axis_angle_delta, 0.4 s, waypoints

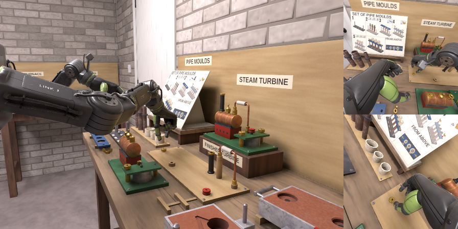R 620 96 927, 1 -1 -100, 86 51 0, 19, tips 15 23 124, 15 71 125, 6 44 74, -10 40 66, -21 39 60. L 457 189 1058, 23 -60 -77, -93 -36 0, 62, tips 15 -8 124, 21 -85 125, 4 -86 126, -13 -86 122, -28 -88 109. Camera 252 -819 1196, 40 90 -18, 91 -41 -1

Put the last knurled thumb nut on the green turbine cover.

right position: -0.1 -0.3 -5.1; rotation: 0.55 0.54 0.64 0.6; gripper: 1.9; thumb: 0.0 0.0 0.0; index: 0.0 0.0 0.0; middle: 0.0 0.0 -0.1; ring: 0.0 0.0 0.0; little: 0.0 0.0 0.0
left position: 0.0 0.0 0.0; thumb: 0.0 0.0 0.0; index: 0.0 0.0 0.0; middle: 0.0 -0.1 0.0; ring: 0.0 -0.1 0.0; little: 0.0 0.1 0.0
